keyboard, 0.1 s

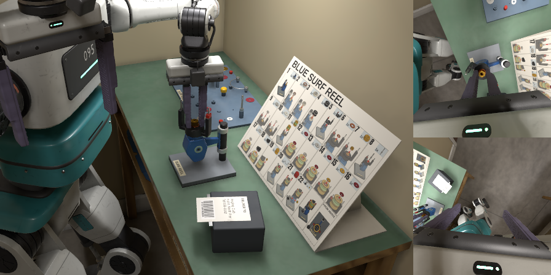R -200 353 560, 0 100 0, -78 0 -63, 128. L -22 604 954, 0 100 0, 98 0 21, 22. Base. Camera 757, 1 56 83, 100 -1 0

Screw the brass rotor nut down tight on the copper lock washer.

L> x22
